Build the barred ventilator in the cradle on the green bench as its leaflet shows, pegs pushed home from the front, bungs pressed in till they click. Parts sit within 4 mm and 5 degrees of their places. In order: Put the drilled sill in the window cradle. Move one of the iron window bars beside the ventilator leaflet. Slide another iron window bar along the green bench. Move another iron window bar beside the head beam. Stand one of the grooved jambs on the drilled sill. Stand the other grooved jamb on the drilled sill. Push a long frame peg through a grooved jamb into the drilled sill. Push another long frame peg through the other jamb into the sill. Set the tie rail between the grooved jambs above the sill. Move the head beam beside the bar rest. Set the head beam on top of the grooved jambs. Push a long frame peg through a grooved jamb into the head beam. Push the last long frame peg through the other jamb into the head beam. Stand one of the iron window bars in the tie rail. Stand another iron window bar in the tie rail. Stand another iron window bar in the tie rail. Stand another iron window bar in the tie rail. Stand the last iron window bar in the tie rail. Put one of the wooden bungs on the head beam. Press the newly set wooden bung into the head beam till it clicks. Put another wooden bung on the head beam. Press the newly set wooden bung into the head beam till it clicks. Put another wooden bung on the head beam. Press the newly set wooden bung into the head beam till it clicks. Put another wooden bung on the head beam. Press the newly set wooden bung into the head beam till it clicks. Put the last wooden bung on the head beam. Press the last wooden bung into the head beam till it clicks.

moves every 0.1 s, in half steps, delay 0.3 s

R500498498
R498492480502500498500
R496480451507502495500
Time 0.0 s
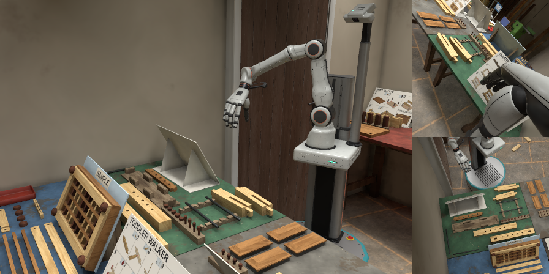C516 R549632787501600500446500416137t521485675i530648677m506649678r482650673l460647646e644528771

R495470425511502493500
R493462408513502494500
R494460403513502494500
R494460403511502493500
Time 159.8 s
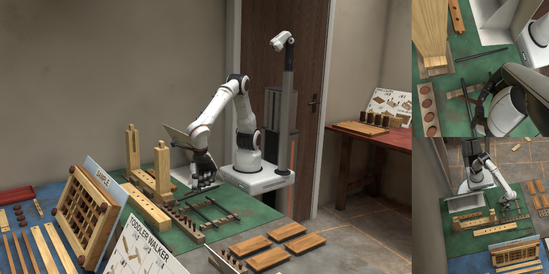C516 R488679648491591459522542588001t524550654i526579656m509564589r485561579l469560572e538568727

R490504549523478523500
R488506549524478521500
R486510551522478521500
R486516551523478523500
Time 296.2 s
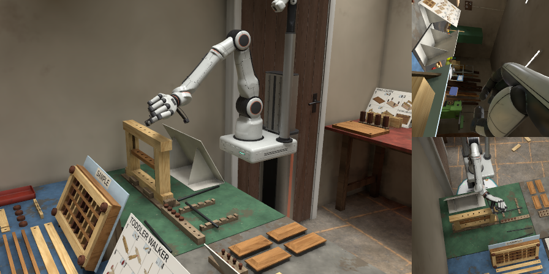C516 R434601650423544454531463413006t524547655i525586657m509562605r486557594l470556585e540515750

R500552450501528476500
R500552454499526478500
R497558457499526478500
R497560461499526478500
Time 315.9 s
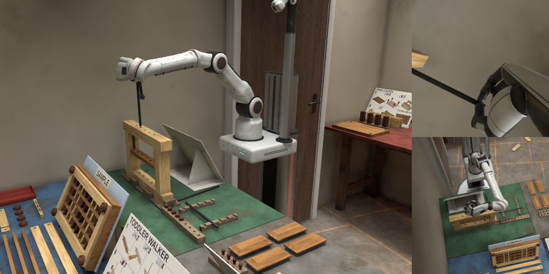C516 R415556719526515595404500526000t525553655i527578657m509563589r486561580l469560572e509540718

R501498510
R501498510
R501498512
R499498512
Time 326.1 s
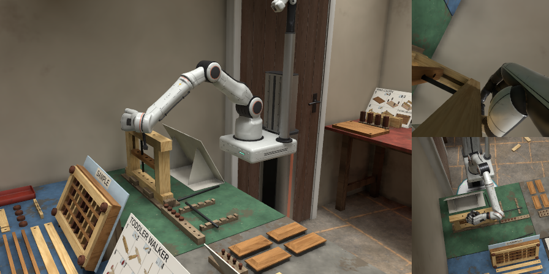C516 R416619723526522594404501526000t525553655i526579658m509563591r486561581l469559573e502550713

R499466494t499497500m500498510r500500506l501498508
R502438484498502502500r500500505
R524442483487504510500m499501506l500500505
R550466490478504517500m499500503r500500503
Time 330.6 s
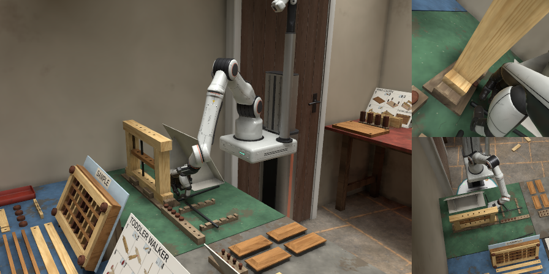C516 R468698679500600502437498578006t525547655i525587657m509562605r486557593l470555585e521546701

R499510506
R500508504
R500506502
R502506502
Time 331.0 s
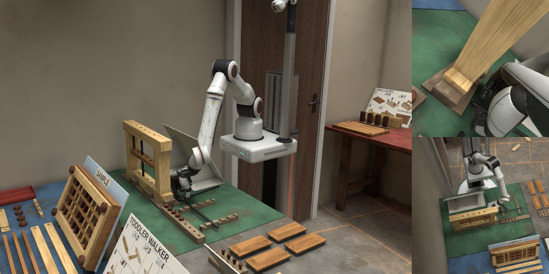C516 R468700680499600502437498577006t525547655i525587657m509562605r486557593l470555585e521547700

R502508502
R500508502
R500508502
R502506504
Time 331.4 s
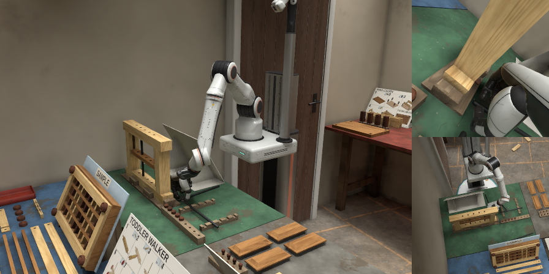C516 R468703680499600502437498578006t525547655i525587657m509562605r486557593l470555585e520549699

R502496502
hold
hold
hold
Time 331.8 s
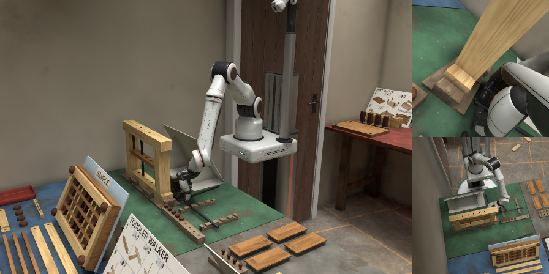C516 R467704680499600502437498578006t525547655i525586656m509562605r486557593l470555585e520550698

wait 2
R500500504t500505500i501495500
hold
R502500502t500504500i501495500
Rt500497500i500495500
Ri500495500
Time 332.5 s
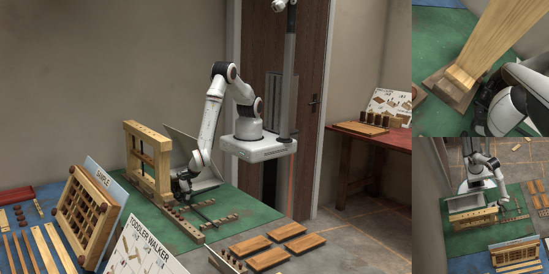C516 R467703680499600502437498578004t525548655i525585657m509562605r486557593l470555585e520549699

Rt500501499i500499499m500500499l500501499
Rt501507498i501497498m500500496r500500496l500501497
Rt501509496i501495496m500499495l501500496
R500500502m500500495r500500496l501501496
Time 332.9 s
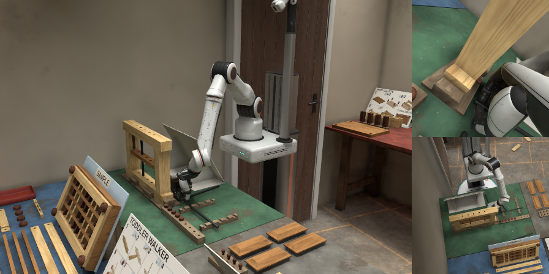C516 R468703680499600502437498578000t525549655i526579657m509562605r486557593l470555585e520549699

Rt500507497i501493497m500500495r500500496l501501496
Rm500500496r500500496l501501496
Rm500500496r500501496l500501497
Rm500500496r499501496l500501497
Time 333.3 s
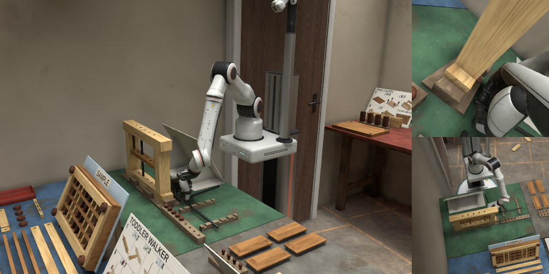C516 R468704680499600502437498578000t525552653i526579655m509561600r486557589l470556581e520550698

Rm500500496r499501496l500501497
Rm500501496r499501496l500501497
R502484502495500505500
R503458504488498515500m500502498r500502498l500501498
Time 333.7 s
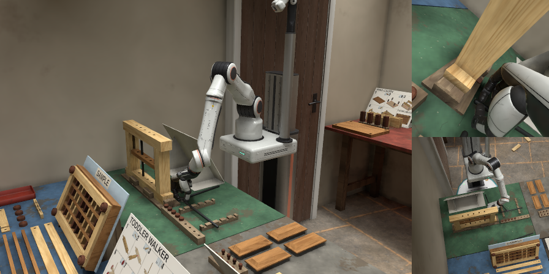C516 R468704680499600502437498578000t525552654i526578656m509562594r486558584l470558576e520550698

R503434504481498524500
R503422504479500528500
R506424503480502528500
R504428502482502530500
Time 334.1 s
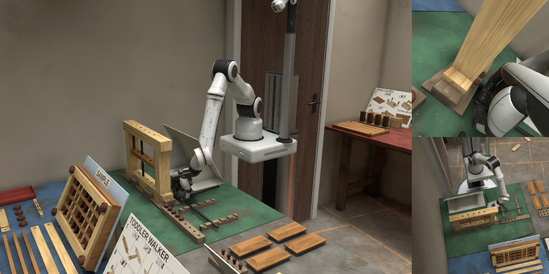C516 R467700680494600498437498577000t524552654i526578656m509563590r486559580l469559573e522546701

R504428502482502532500
R503430504482502532500
R503434504484504530500
R504436502484506530500
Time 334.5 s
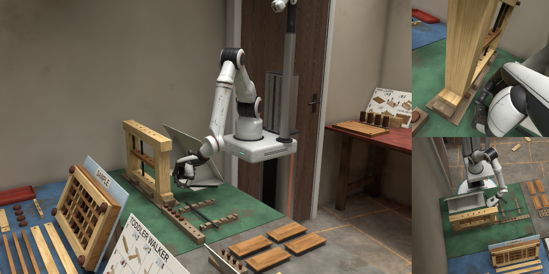C516 R467683679472595483437496578000t524552654i526578656m509564590r486560580l469559572e531534709

R504440502484506532500
R502446502484506532500t501508498i501493497m500500499r499501499
R502450502484508530500
R502454502484510530500
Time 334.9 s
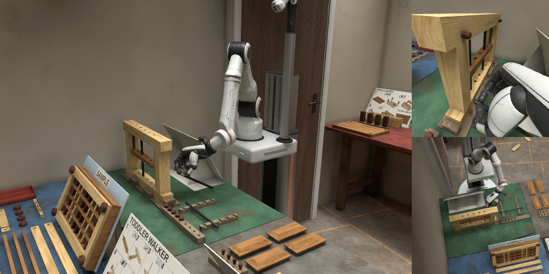C516 R467666679448580471441491580000t524552654i526578656m509564590r486560580l469559572e540527715

R502458502486512533500
R502462502486512533500
R502466502484512530500
R500470500484514530500
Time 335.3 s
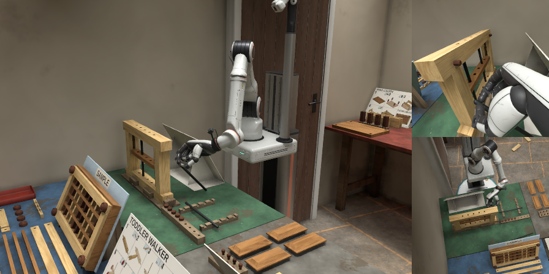C516 R466655678432565466447489584000t524553655i526579657m509564589r485561579l469559572e543527714

R500474500484516530500
R500478500484516528500
R500480502484516528500
R500478500484516528500
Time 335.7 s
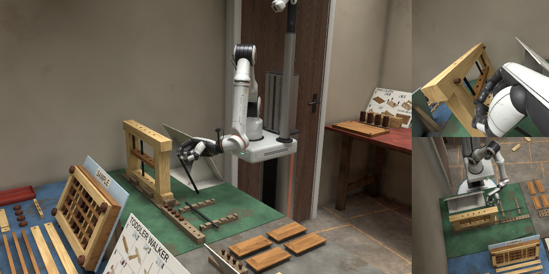C516 R466646678416543467458487590000t524553655i526579657m509564589r485561579l469559572e544531707

R500476500482518528500
R500474500481520526500
R498462502485516522500
R498438504490512515500
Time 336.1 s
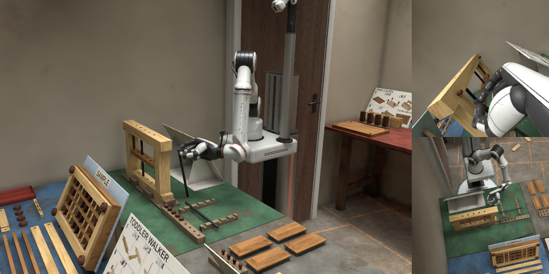C516 R465641678406520474471491595000t524553655i526579657m509564589r485561579l469559572e544539699

R493418509493506507500
R487404521496502503500
R482402528
R480400532500500502500
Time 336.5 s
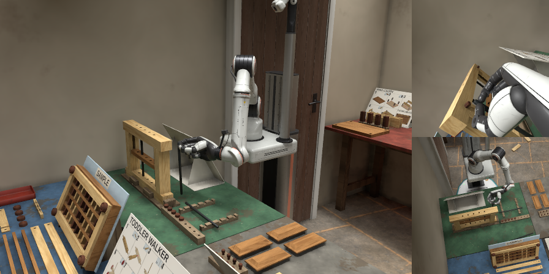C516 R465631678401503484484498599000t524553655i526579657m509564589r485561579l469559572e543541697

R480402534500498502500
R478400536500498502500
R474400535500498502500
R472402533500498502500
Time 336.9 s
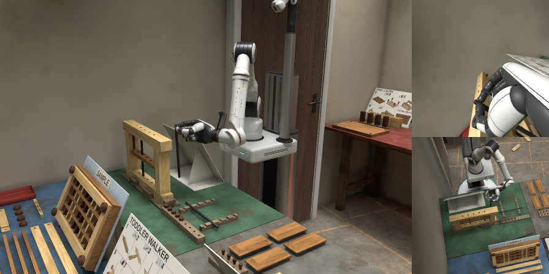C516 R461610683401502484484499599000t524553655i526579657m509564589r485561579l469559572e545527714

R472404533500498502500
R472404535500498502500
R468404534500498502500
R466404534500496502500
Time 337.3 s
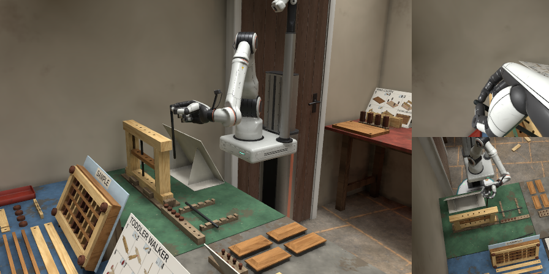C516 R456588690402502481481499598000t524553655i526579657m509564589r485561579l469559572e549517736

R458410531500496502500
R446412526500496502500
R434428516500496502500
R423448507498496502500
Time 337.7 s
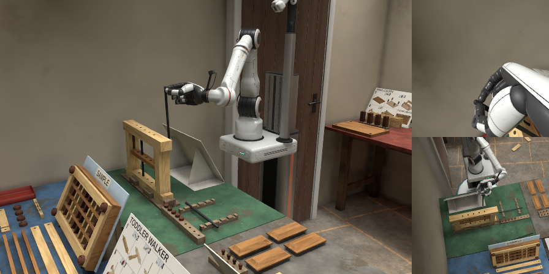C516 R449568697402502478478499598000t524553655i526579657m509564589r485561579l469559572e555513755

R428478499498496502500
R454516498t503506497i502492495
R478532499
R494520499
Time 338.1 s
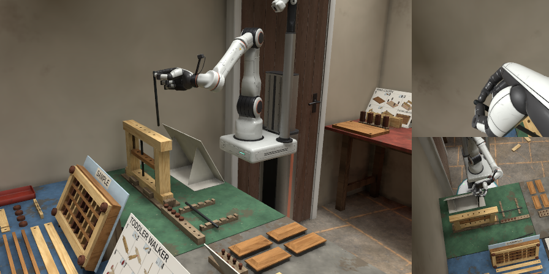C516 R434552701403501475475499597000t524553655i526579657m509564589r485561579l469559572e558513761

hold
hold
hold
hold
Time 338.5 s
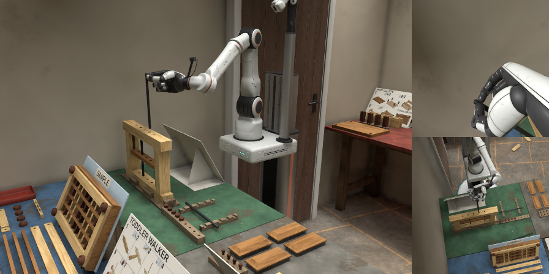C516 R428556700403500474474499597000t525553655i527578656m509564589r485561579l469559572e554513756

hold
R502500500
hold
R500500502
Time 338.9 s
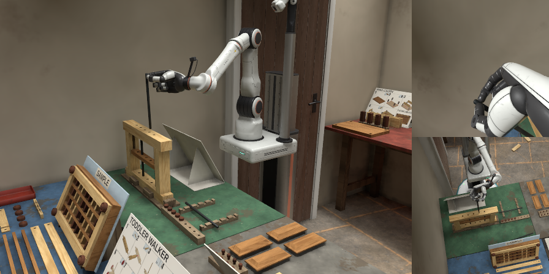C516 R428556700403500474474499597000t525553655i527578656m509564589r485561579l469559572e554513756

hold
hold
R500500502
R498502502
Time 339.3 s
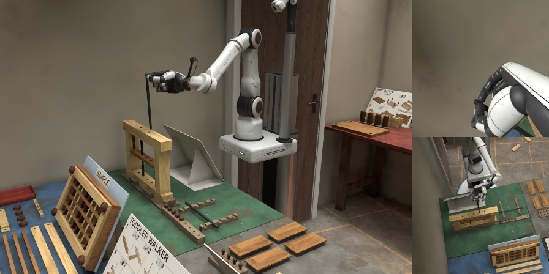C516 R428556700403500474474499597000t525553655i527578656m509564589r485561579l469559572e554513756

R496504502
R496504502
R496504502
R496504503
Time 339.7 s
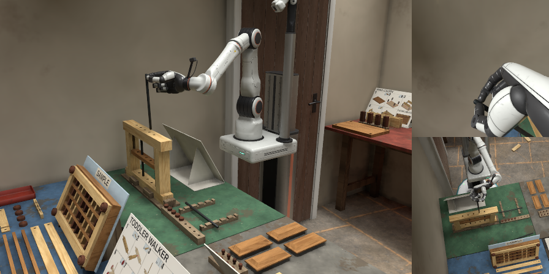C516 R427557700403500474474499597000t525553655i527578656m509564589r485561579l469559572e554513756

R496504503
hold
R500500502
hold
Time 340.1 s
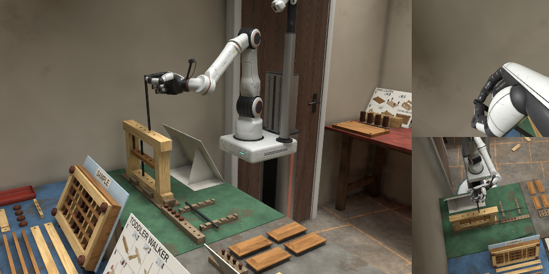C516 R426558700403500474474499597000t525553655i527578656m509564589r485561579l469559572e553513755

R500498502
hold
hold
hold
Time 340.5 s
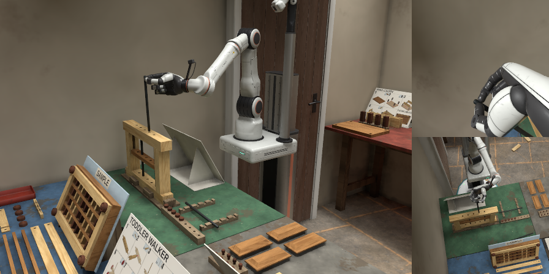C516 R426559700403500474474499597000t525553655i527578656m509564589r485561579l469559572e553513754

hold
hold
R502498500
hold
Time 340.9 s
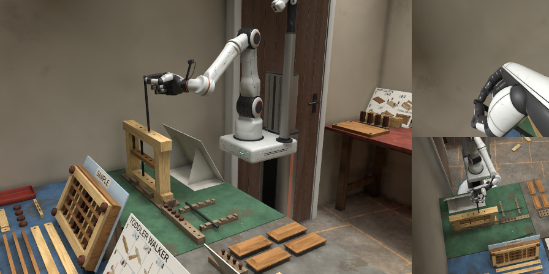C516 R426559700403500474474499597000t525553655i527578656m509564589r485561579l469559572e553513754

R502498500
hold
hold
R502498500
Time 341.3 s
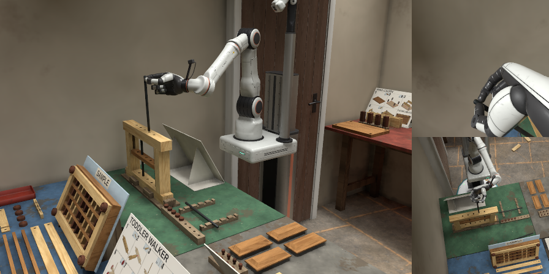C516 R426559700403500474474499597000t525553655i527578656m509564589r485561579l469559572e553513754

hold
hold
hold
hold
R500500504
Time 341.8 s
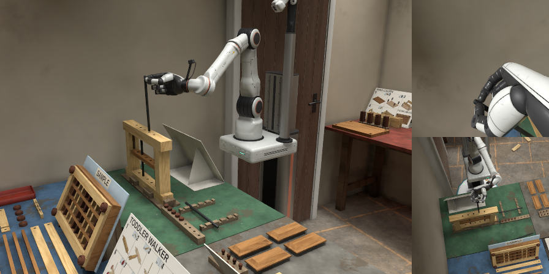C516 R426559699403500474474499597000t525553655i527578656m509564589r485561579l469559572e552513754

R500502504
hold
R502500502
R502500502
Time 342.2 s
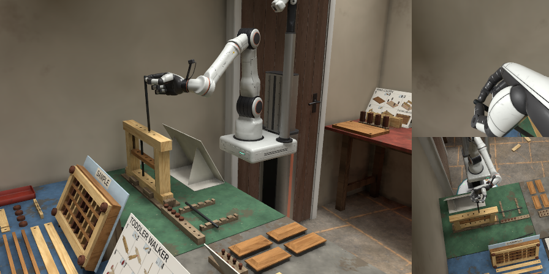C516 R426559699403500474474499597000t525553655i527578656m509564589r485561579l469559572e552513754

hold
R500500502
R500502504
R502504504
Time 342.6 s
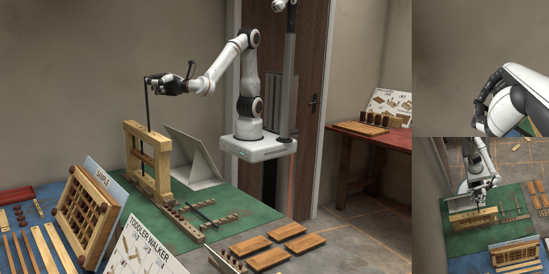C516 R426560700403500474474499597000t525553655i527578656m509564589r485561579l469559572e552513754

R502506502
R500508500
R500506502
hold
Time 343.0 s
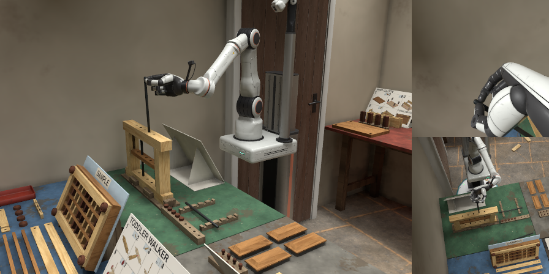C516 R426560700403500474474499597000t525553655i527578656m509564589r485561579l469559572e552513754

R502498502
hold
hold
R508514503500500502500t501506497i501494497
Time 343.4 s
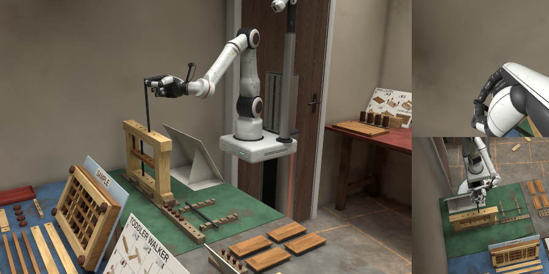C516 R426562700403500474474499597000t525553655i527578656m509564589r485561579l469559572e551513753

R514534504500500504500t500505498i500495498
R510554503500500504500t500504498i500496498
R504566500
R500580500
R500584502t501503499
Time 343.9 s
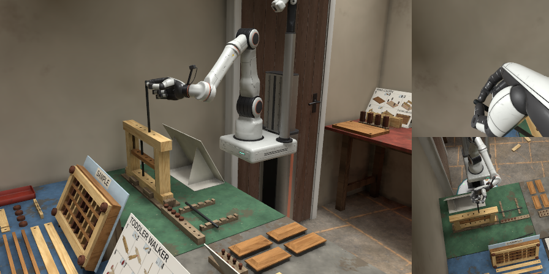C516 R427566700403499474474499597000t525553655i526578656m509564589r485561579l469559572e550514751

R502580504i501497498r500501500
R502572502m500500501
R502562502i501496498r500500501l501500501
R502554502
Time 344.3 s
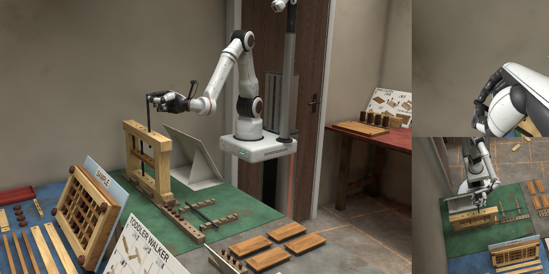C516 R428582700403497474474499597000t524553655i526579656m509564589r485561579l469559572e543516741

R502560502
R502566502m500500501l501499501
R500552502
R500534502i500497498
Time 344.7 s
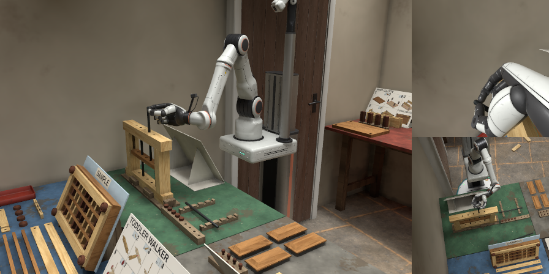C516 R428597700403497474474499597000t524552655i526579656m509564590r486561580l469559573e535520732

R502530500
R500536498
R500530500
R500520502
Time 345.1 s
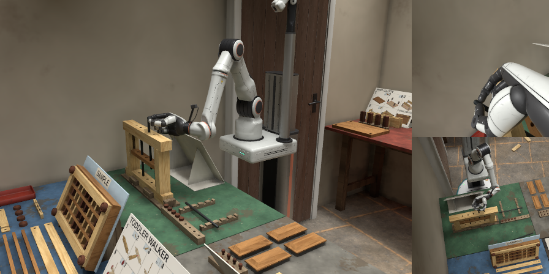C516 R428608700403497474474499597000t524552655i526579656m509564590r486561581l469559573e529526724

R500508502
hold
hold
hold
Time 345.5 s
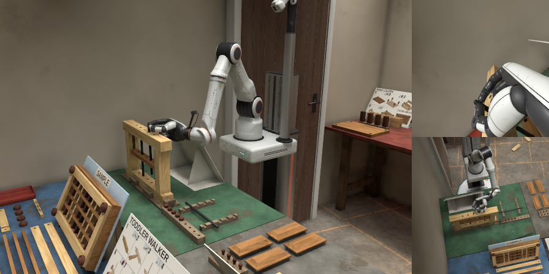C516 R428615700403498474474499597000t524553655i526579656m509564590r486561581l469559573e526529719

hold
R502500502t500501499i500498499
Rt501500500i500499500
R500500502t500499500i500501500
Rt500498500i500502500
Rt500497500i500503500
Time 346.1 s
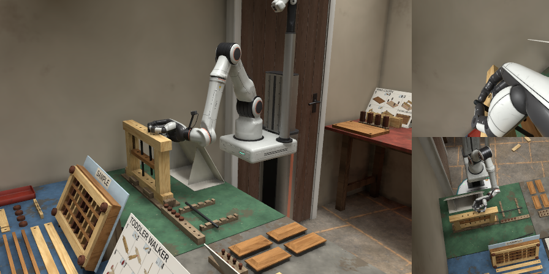C516 R428616700403498474474499597000t524552655i526579656m509564591r486561581l469559573e526529719

R504494502t500496500i499506500m500499506r500497504l501498503
R514466504m500498510r500496505l501496505
R524440501502498498500m499498510r500498508l501498507
R538444486513492495500m500498505r500500506l500500505
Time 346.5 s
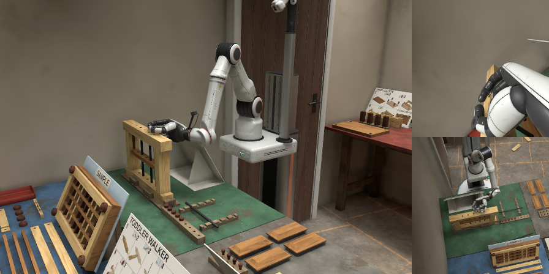C516 R428616699403498474474499597001t524550655i526581656m509564591r486561581l469559573e526530719

R546462467523486491500m500500503r500500506l500501504
R544482457528484489500m500501503r500500503
R540498454529482489500r500500503l501500502
R540508452530482488500m500501502l501500502
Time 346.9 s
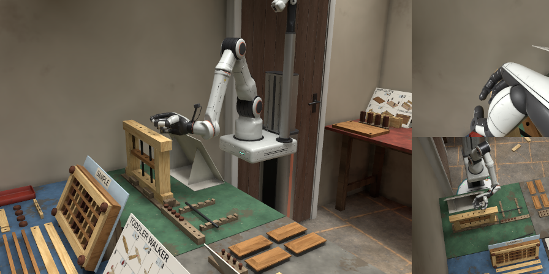C516 R433607698404501471471495596005t524547655i525586656m509561601r486557589l470556581e533523726

R540510454530482488500
R540510452530480488500l500500501
R538512454530480488500
R540512454530480488500
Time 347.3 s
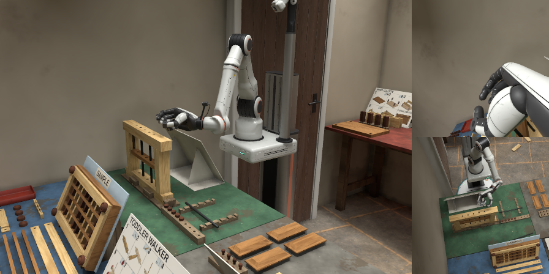C516 R442606687409517462459478589006t524547655i525586656m509562604r486557593l470556584e541519731

R540512454528480487500
R538510454528480487500
R538512456528480487500
R537516458528478487500
